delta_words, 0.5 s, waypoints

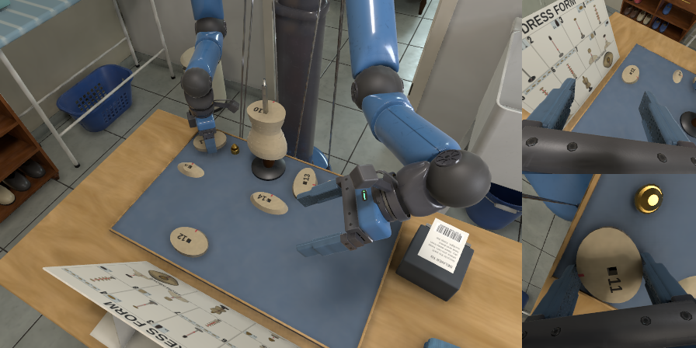R -195 787 775, -2 100 8, 23 9 -97, 77. L 50 505 301, -83 55 6, 7 0 100, 82. Base. Camera 821, -4 78 63, 100 5 0

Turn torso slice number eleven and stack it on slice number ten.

R down 3 near 1 cw 43 close 4 L right 0 B500500500
